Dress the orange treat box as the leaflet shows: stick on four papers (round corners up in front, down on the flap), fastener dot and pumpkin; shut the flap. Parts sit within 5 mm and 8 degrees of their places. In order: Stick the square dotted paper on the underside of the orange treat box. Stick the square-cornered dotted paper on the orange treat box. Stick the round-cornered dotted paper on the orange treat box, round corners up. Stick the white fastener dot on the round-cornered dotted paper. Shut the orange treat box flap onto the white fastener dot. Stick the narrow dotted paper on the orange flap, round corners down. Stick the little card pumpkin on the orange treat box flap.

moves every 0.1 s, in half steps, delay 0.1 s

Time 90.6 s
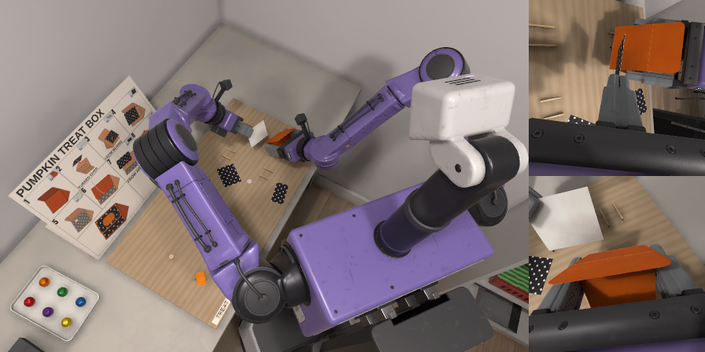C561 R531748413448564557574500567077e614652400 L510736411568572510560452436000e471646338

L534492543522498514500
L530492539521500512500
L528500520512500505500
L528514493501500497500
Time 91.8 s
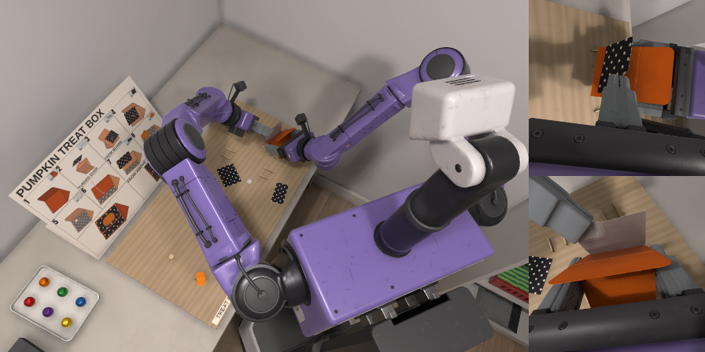C561 R531748413448564557574500567077e614652400 L523739413576565507555442440000e473652343

L503502496488500488500
hold
hold
hold
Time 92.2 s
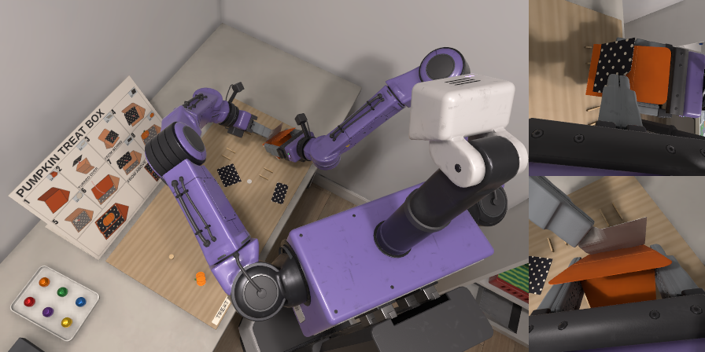C561 R531748413448564557574500567077e614652400 L523739413580560503551435444000e473656344

L500504500494502505500
L500510500488506508500
L500512500483506502500
L504512498482502491500
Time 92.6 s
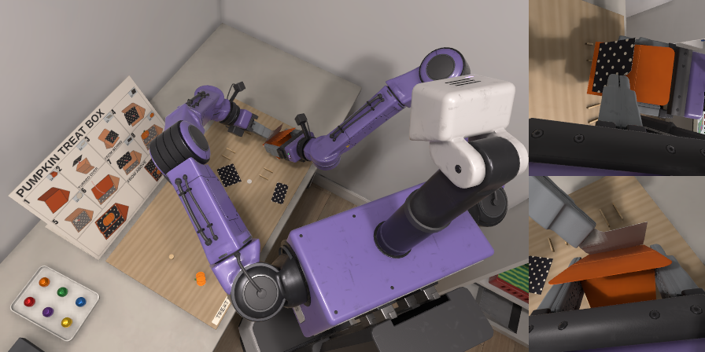C561 R531748413448564557574500567077e614652400 L523740413578562498552433446000e475657345

L505508496488500490500
L505506493495500494500
L507504492
L507504492
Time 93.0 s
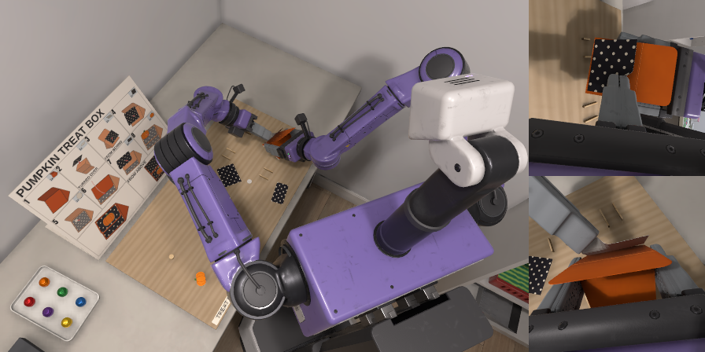C561 R531748413448564557574500567077e614652400 L524742412581558494548427451000e476661347

L509506491
L508508489
L507506492
L505504493
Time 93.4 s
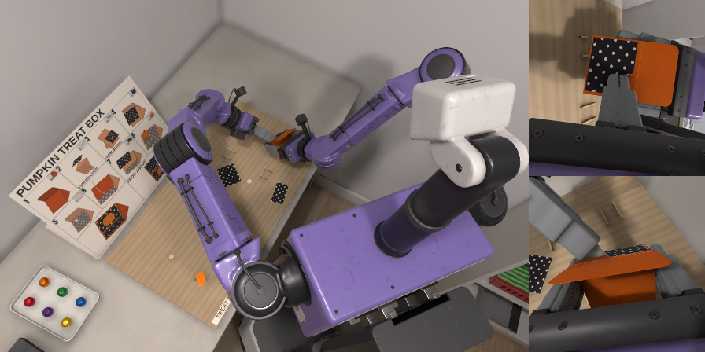C561 R532749413448564557574500567077e614652400 L526743411581558494548427451000e475661347

hold
hold
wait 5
L502500499498502501513
L498498501
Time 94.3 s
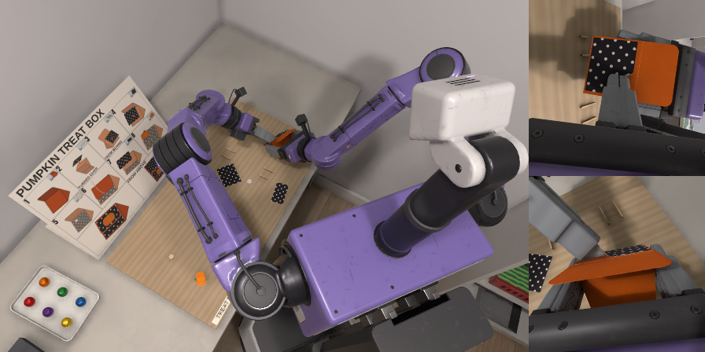C561 R532749413448564556574500567077e614652400 L526743411581558495549428451000e475660347

hold
L500498500
L490496494
L479492488499500498500
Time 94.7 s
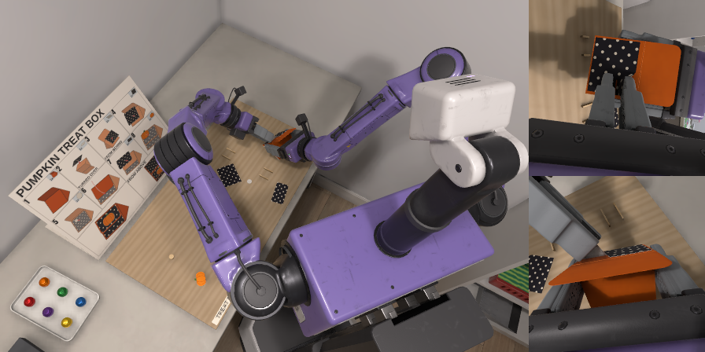C561 R531748413448564557574500568077e615652400 L525743411581559494549428451012e476661347

L460488482
L445484482
L431474491
L428466502
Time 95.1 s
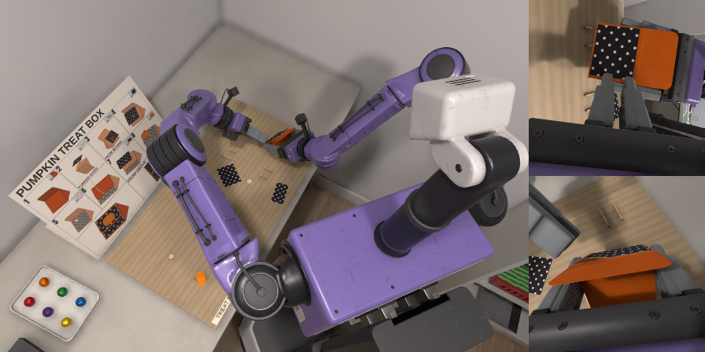C561 R531748413448564557574500567077e614652400 L519741408581558494548427451013e472659344

L447474506
hold
hold
hold
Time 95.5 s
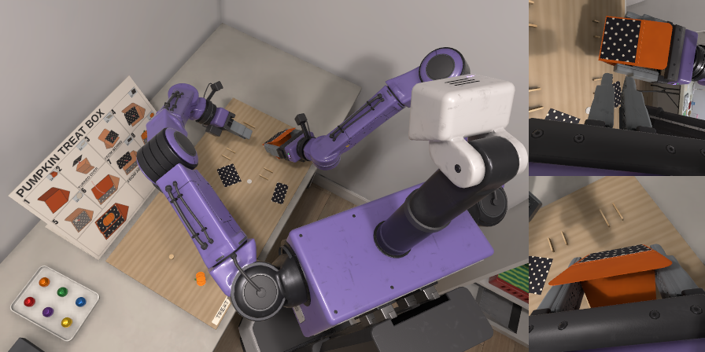C561 R531748413448564557574500567077e614652400 L508736409581558494548427451013e469658342

hold
B499500501
B493500510
B481500527
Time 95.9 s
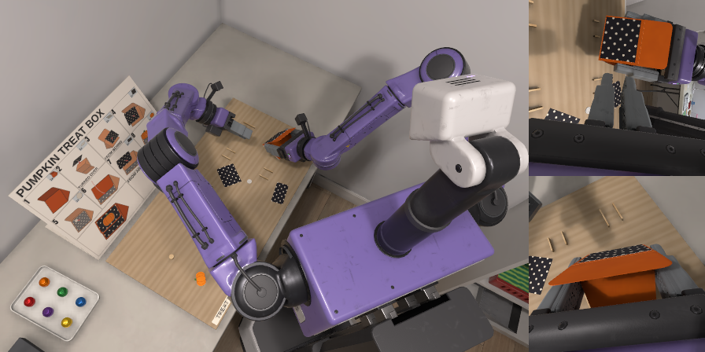C561 R531748413448564557574500567077e614652400 L509736409581558494548427451013e469658342

L499496494 B468499545
R498494487 L498494487 B458498558
B454497564
B456497561
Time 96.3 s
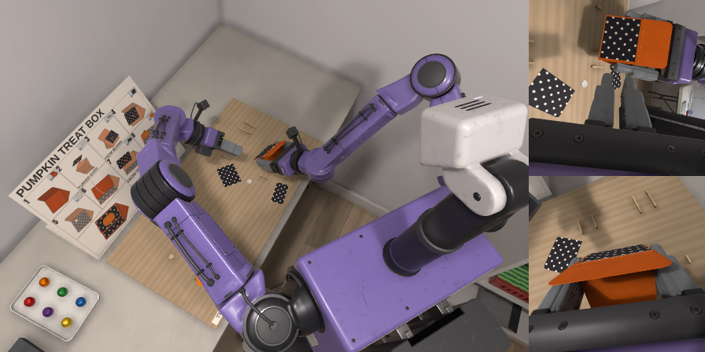C561 R522749397442564550566500575077e607652392 L500736389581558503553427458013e469658318

B462498551
B472499535
B486499518
hold
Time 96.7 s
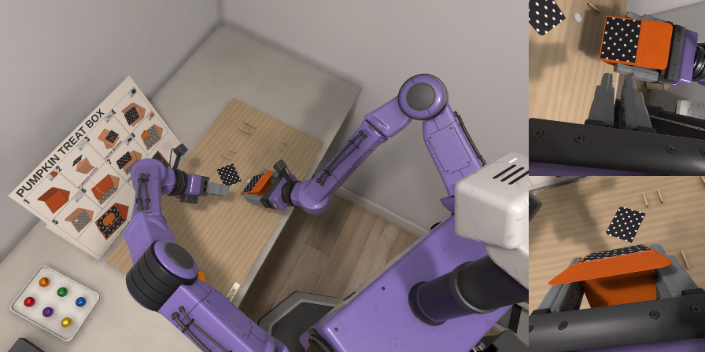C561 R514748371435564541553500585077e598652381 L494736360580558516560427466013e474659286

R499504507 L497504508
hold
hold
R503496496
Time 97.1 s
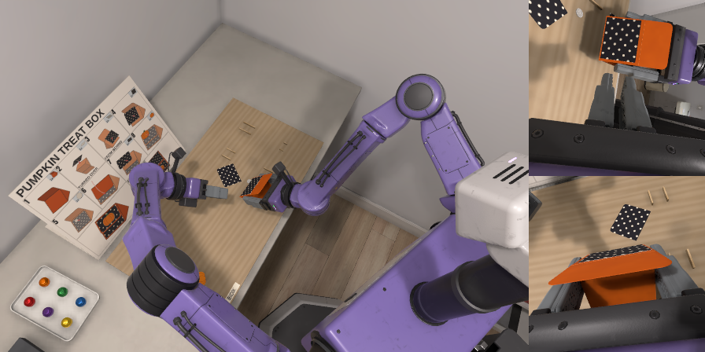C561 R514749371435564540553500585077e598652381 L493737360580558516560427467013e474659285

hold
hold
hold
R498502514502490499500 L504504505501492506505 B500500500
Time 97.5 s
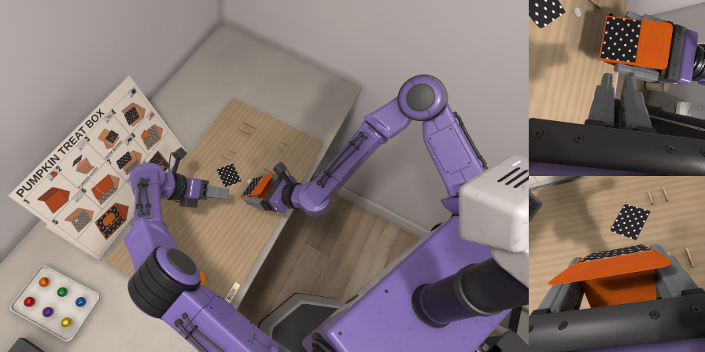C561 R514748370435564540553500585077e598652381 L494736360580558516560427467013e474659285

R499502525504482500500 L510508506504484513500
R498502541506472499500 L516512510506476522500
R498502550506464499500 L516514514506472526500
R497504557508460498500 L516516514505470529500
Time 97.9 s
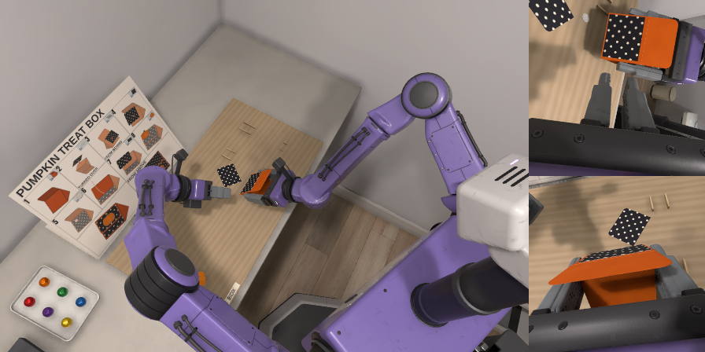C561 R514749374431563535544498590077e602652383 L495738361574563524568432471018e475653283

R499504556509460500500 L513518514508468530500
R499506556509460500500 L513518514508466530500
R498504555508460498500 L512516512508466530500
R499504554508460498500 L514514511507468528500
